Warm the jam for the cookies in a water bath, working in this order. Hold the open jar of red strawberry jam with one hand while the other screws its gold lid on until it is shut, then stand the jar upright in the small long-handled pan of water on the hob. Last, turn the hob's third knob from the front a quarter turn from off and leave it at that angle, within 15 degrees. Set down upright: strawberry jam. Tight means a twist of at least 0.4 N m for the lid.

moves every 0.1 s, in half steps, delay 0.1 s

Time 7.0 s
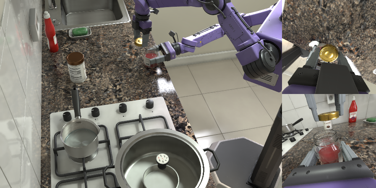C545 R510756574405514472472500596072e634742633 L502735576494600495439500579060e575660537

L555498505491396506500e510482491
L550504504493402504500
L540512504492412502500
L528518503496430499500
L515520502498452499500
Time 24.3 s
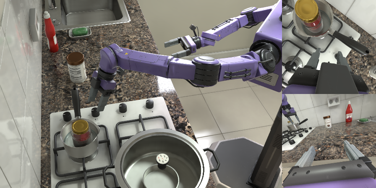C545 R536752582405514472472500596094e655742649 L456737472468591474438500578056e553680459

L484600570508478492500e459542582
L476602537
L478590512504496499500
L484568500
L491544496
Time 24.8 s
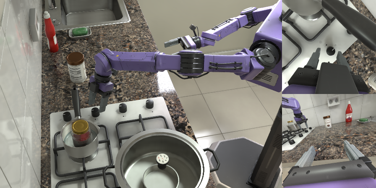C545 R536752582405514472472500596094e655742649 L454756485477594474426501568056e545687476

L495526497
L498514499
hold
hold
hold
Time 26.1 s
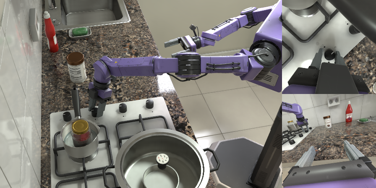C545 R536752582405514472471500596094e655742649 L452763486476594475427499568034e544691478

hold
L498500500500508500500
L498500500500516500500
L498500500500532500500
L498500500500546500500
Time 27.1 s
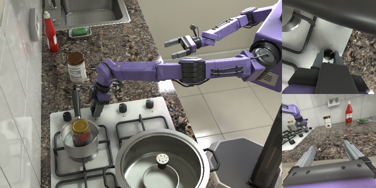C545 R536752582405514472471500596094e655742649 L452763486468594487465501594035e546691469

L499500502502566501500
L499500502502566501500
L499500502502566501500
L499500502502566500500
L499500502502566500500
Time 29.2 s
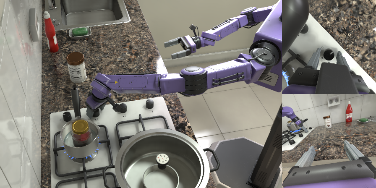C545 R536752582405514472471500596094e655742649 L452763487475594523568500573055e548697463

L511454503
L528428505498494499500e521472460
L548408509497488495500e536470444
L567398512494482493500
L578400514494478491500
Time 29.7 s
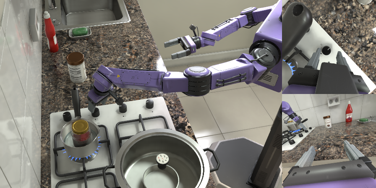C545 R536752582405514472471500596094e655742649 L455753488475594522566500575055e551693458

L578410514491476490500
L571424513493478489500
L556442509494482491500
L539462507496488493500
L521478503
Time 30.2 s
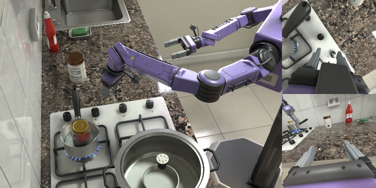C545 R536752582405514472471500596094e655742649 L470735490477596514554500584055e558689447

hold
L504498501500498498500
hold
hold
hold
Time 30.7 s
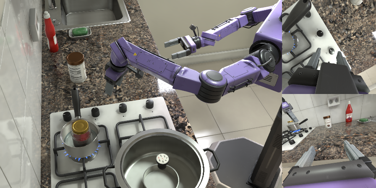C545 R536752582405514472471500596094e655742649 L473732490479597512551500586055e559689447

L500498500
hold
hold
hold
hold
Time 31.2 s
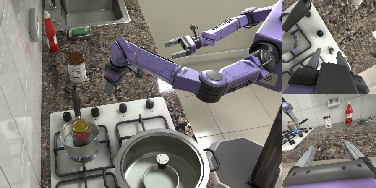C545 R536752582405514472471500596094e655742649 L473732490479597512551500586055e559689447

hold
hold
hold
hold
hold
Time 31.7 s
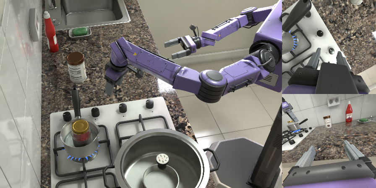C545 R536752582405514472471500596094e655742649 L473732490479597512551500586055e559689447

done
